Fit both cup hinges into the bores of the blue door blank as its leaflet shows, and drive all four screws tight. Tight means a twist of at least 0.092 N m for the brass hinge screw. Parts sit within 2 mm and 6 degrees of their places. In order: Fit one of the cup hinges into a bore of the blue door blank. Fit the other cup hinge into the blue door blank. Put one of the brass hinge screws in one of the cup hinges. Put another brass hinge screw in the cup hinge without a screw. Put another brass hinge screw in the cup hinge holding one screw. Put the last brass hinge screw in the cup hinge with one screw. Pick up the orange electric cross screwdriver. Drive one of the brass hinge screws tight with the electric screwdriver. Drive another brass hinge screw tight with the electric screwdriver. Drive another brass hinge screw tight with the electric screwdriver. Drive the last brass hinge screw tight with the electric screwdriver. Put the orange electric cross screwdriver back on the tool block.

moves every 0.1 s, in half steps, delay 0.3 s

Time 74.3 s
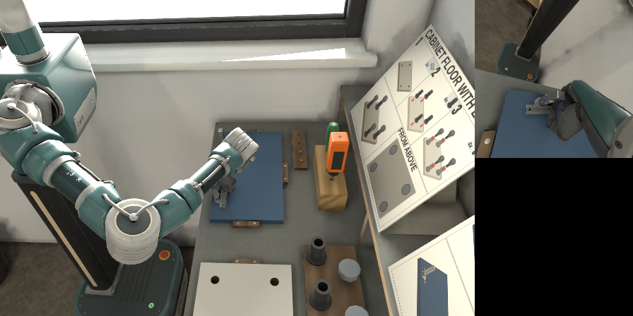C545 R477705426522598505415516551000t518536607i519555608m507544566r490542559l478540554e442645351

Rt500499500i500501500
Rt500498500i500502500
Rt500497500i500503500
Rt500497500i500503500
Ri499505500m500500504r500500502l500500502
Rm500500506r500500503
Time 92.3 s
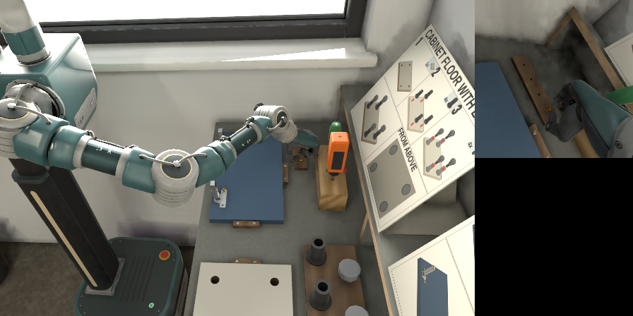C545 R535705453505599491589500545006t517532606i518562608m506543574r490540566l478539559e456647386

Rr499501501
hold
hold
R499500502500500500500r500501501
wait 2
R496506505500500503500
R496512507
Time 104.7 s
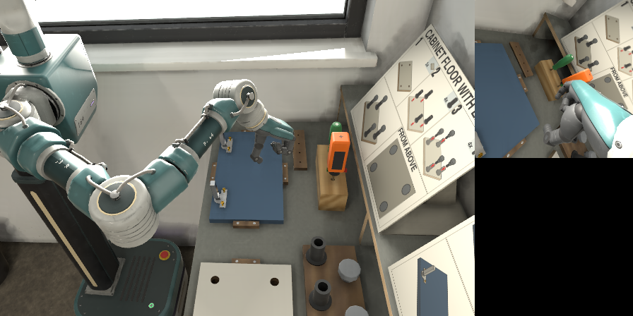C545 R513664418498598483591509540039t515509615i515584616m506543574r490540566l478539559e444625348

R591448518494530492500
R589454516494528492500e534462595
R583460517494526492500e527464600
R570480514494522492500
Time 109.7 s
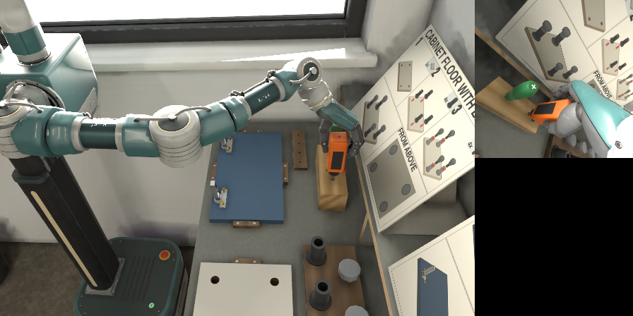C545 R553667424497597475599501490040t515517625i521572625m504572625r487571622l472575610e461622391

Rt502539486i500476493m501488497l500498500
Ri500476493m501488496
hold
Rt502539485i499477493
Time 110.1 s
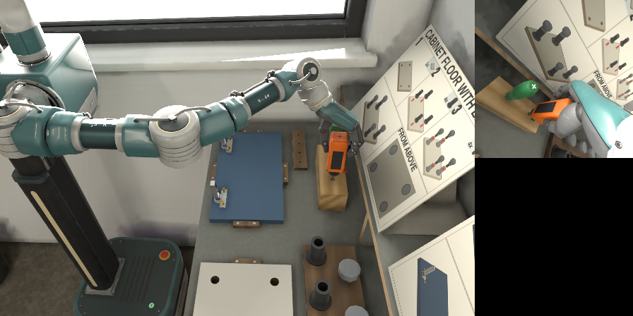C545 R552667424497597475599501490036t517521624i520572625m504572625r487570622l472570610e461622391

hold
R497496503
R497492503
R497482503e500484503
R497468503
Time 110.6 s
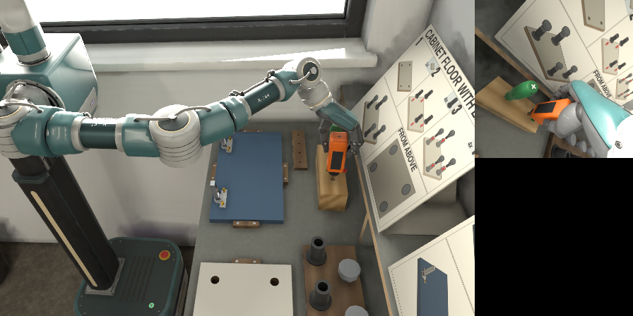C545 R552667424497597475599501489036t517521624i521571625m504571625r488570622l472568610e461622391

R497454500
R496446502
R497440503t500539485
R497436503
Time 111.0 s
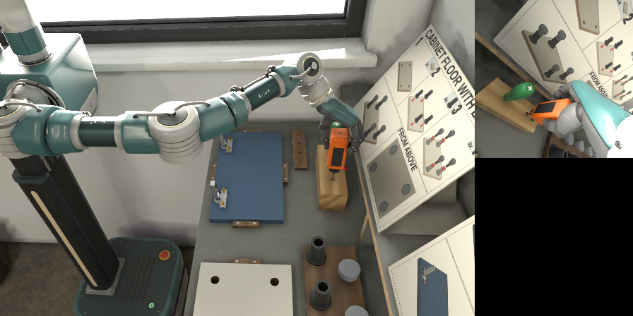C545 R553663424497597475599501489036t517521624i521572625m504571625r488570622l472568610e461619391

R487438502500496500500
R466444500500490500500
R441462494498482499500
R417486489498474499500e480502401
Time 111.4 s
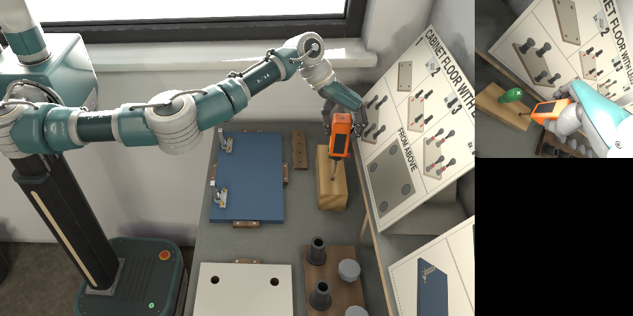C545 R552651424497597475599501489036t517521624i521572625m504571625r488570622l472568610e461614392

R400506487500470500500e471514390
R391516488502468501500e466518396
R389516488500468503500e461520405
R387516489499468502500e459516416
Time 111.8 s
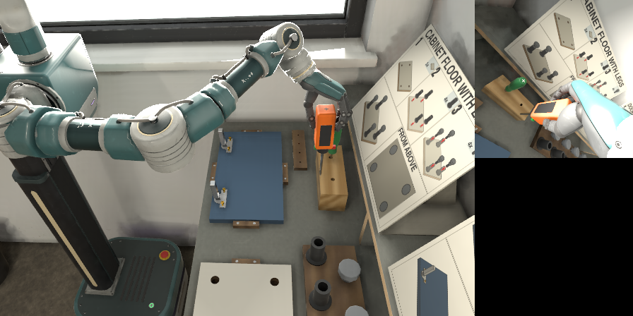C545 R539645423502597474600500504036t517521624i521571625m504571625r488570622l472568610e458611378

R389516488499468502500e455518421
R389516488500466503500e451516425
R390514486500466503500e448514431
R390516486500466503500e443512432
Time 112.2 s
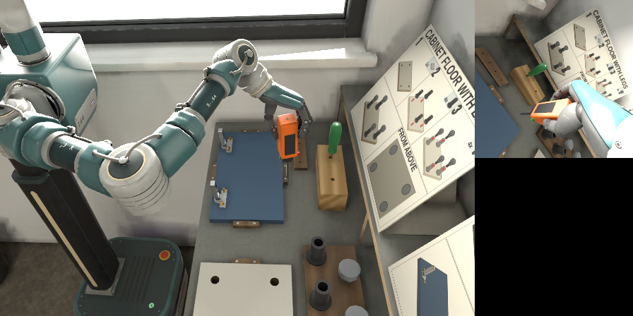C545 R517649420508596475596499527036t517521624i521571625m504571625r488570622l472568610e450615357

R393514489500468503500t499539485
R399514489499470502500
R410514491500474500500
R427514492500478503500
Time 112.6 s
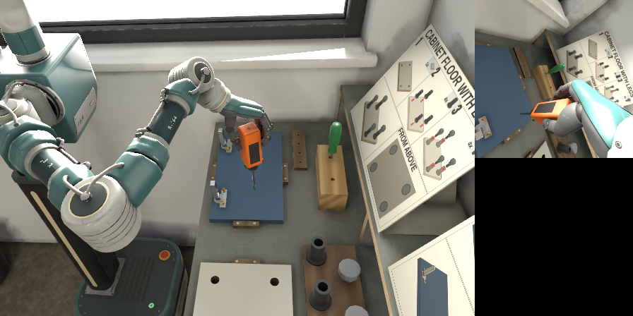C545 R494652417513596477587500550036t517521624i521571625m504571625r488570622l472568610e438618341

R449516495500484503500
R473518500
R489516504500496500500
hold
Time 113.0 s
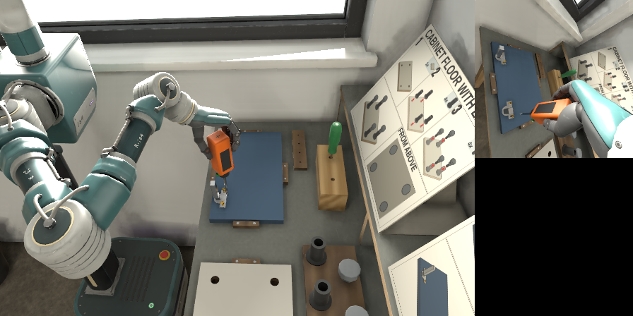C545 R477655415517596480576500564036t516521624i521571625m504571625r488570622l472568610e428620332

hold
hold
hold
R499498502
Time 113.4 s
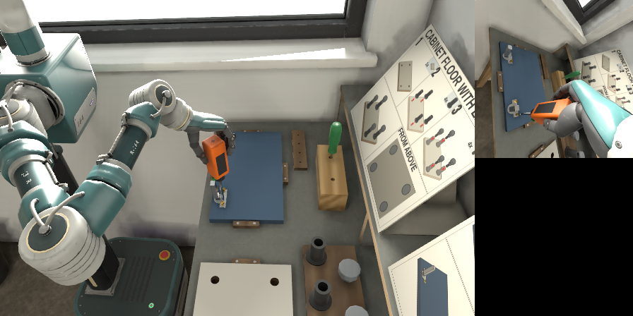C545 R475658415517596480575500567036t516521624i521571625m504571625r488570622l472568610e425622330

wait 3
R495502503
R493506505
R493506505
R496504505
R497504503
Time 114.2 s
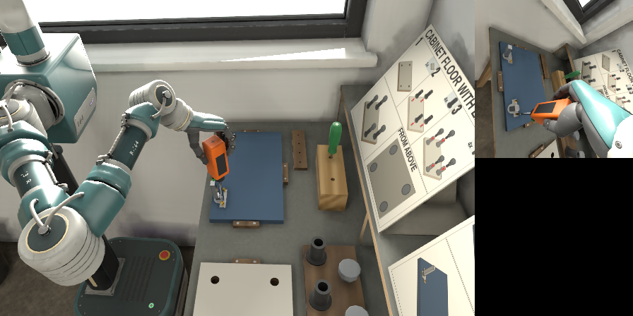C545 R475658415517596480575500567036t516521624i521571625m504571625r488570622l472568610e425622330

R497504503
R499504502
R499504502
R497506503
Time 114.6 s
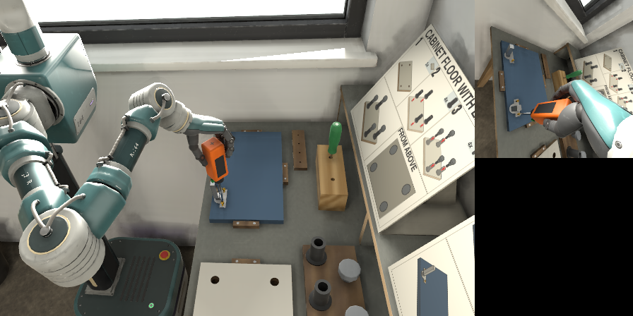C545 R474660415517597480575500567036t516521624i521571625m504571625r488570622l472568610e425623330

R497508503
R497510503
R499510502
hold
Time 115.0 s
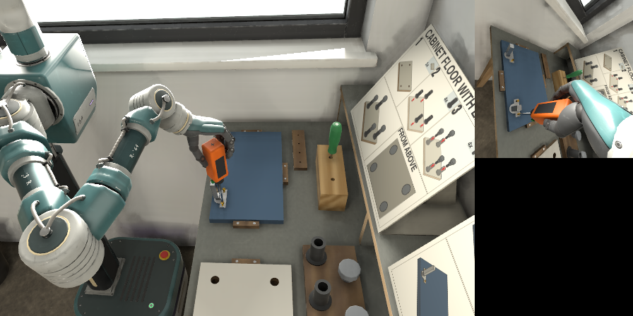C545 R474661415518596480575500567036t516521624i521571625m504571625r488570622l472568610e425623330

hold
hold
R497510500
R497512500
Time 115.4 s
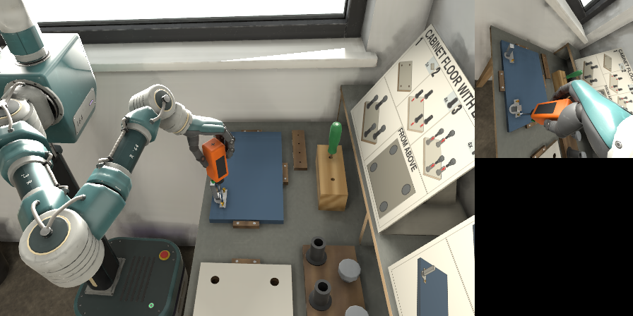C545 R475661415518596480575500567036t514520624i521571625m504571625r488571622l472568610e425623330

R497514500
R496516502
hold
R497516500
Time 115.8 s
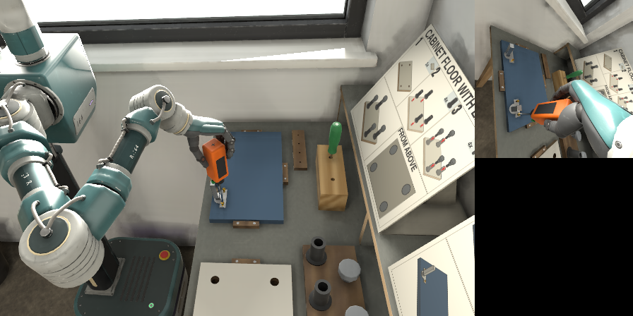C545 R475661415518596480575500567036t514520624i521571625m504571625r488571622l472568610e425624330

hold
R497516500t504540485r500493498
R497518500
hold
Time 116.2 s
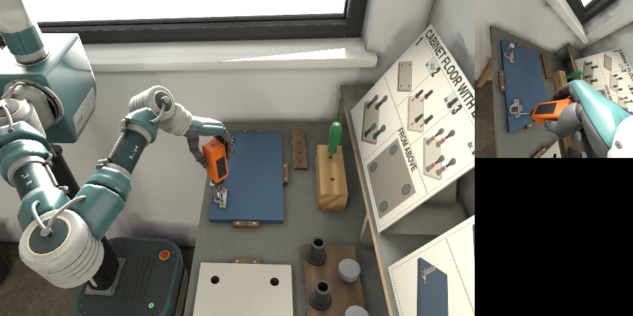C545 R475662415519596480574499567036t513520624i521570625m504571625r488571622l472568610e425624330

hold
R497518500
Rt506540485
hold
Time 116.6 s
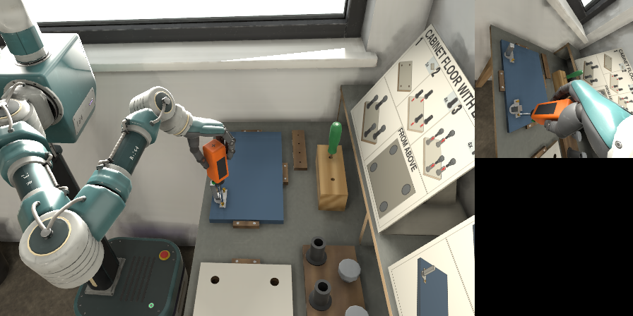C545 R475662415519596480574499567036t513520624i521570625m504571625r487571622l472568610e425624330

R497516500
R497516500
hold
hold
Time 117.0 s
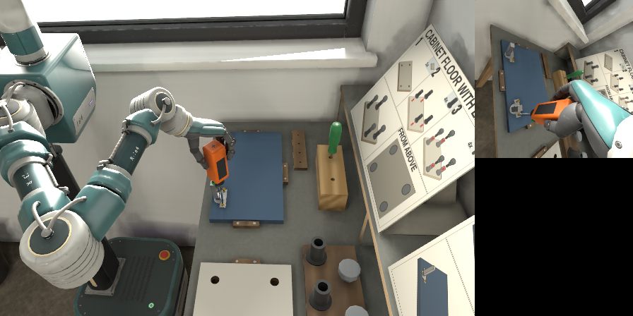C545 R475662415518596480575499567036t514520624i521570625m504571625r487571622l472568610e425624330

hold
hold
hold
R497510500
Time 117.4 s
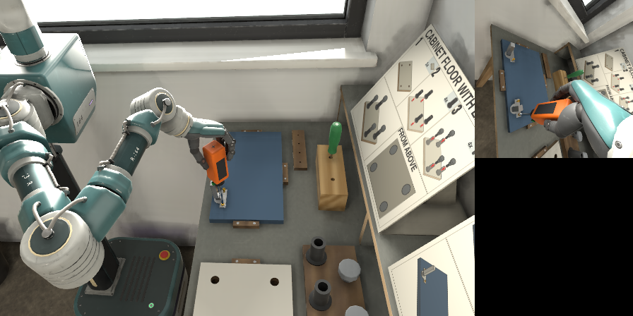C545 R475663415518596480574500567036t514520624i521571625m504571625r487571622l472568610e425625330

hold
hold
hold
hold
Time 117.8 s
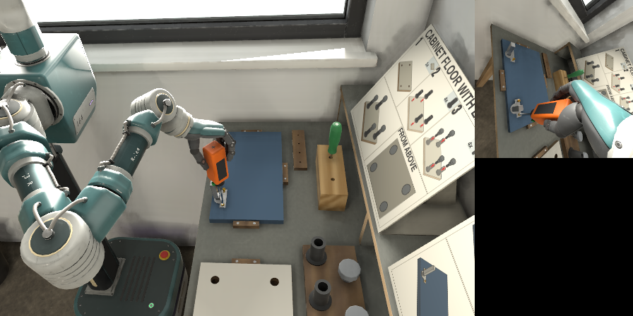C545 R475663415518596480575500567036t515520624i521571625m504571625r487571622l472568610e425625330

hold
hold
hold
hold
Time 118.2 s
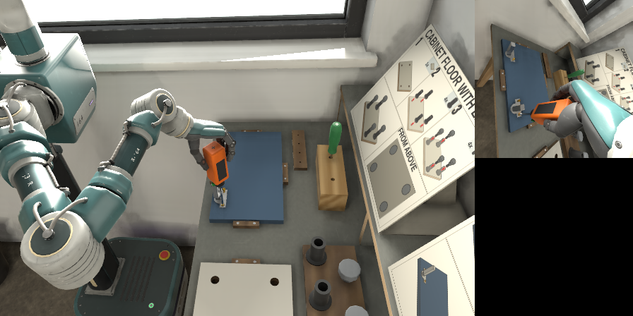C545 R475663415518596480575500567036t515520624i521571625m504571625r487571622l472568610e425625330

hold
R497504500
R497502500t506540485
hold
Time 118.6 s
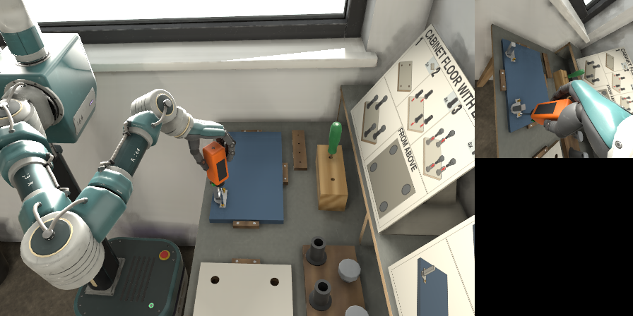C545 R475664415518596480574500567036t514520624i521570625m504571625r487571622l472568610e425625330

hold
Rt509541485i499480494r500493499
R499504502
hold
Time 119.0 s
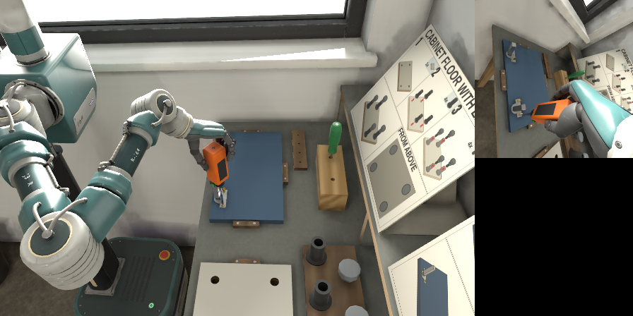C545 R474664415518596481574500567036t512520624i521570625m505571625r487572622l472568610e424625330

hold
hold
Rt509541485r501492498
hold
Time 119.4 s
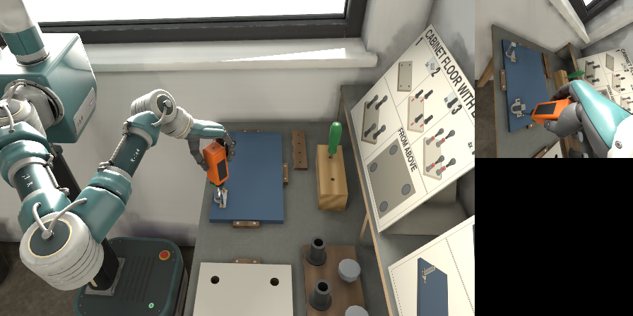C545 R475663415518596481574500567036t514520624i521570625m505571625r487571622l472568610e424625330

Rt512541485
R497506500
hold
hold
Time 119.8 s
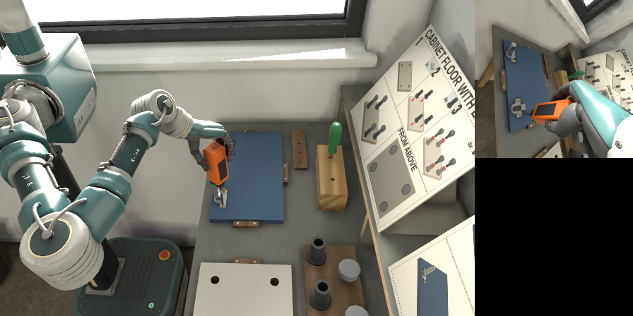C545 R475664415518596481574500568036t512519624i521569625m505571625r487572622l472568610e424625330

hold
Rt513542484m499488497r501492498
R499506502
hold
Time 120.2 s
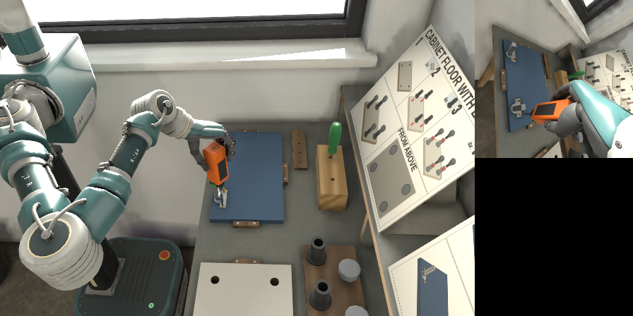C545 R475664415518596481574500568036t513519624i521569625m505571625r487572622l472568610e424625329

R499508502
Rt516542484r500492498
hold
hold
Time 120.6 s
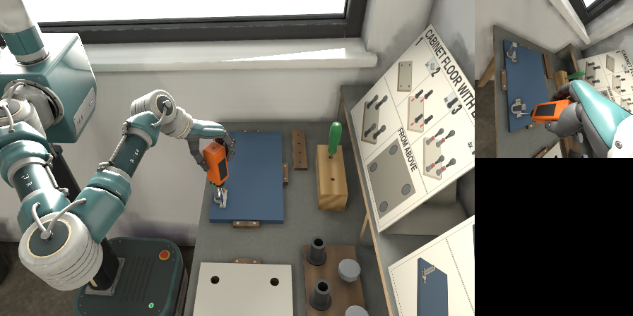C545 R474664415518596481573500568036t511519624i522569625m504571625r487572622l472568610e424625329

R499502502
R497496500499504502500t517543483
R497492500499492502500
R496488499500478500500e478488483
R496488499501470498500
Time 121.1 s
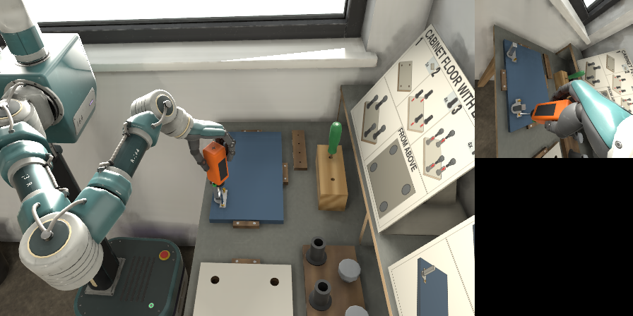C545 R475663415518596481573500568036t512519624i522569625m504571625r486572622l472568610e424625329

R496490499501470498500
R497490500500470500500t509540484i499477493
R497490500500468500500t506539485i499475492r501495499
R497490500501468498500t502538485m500489496
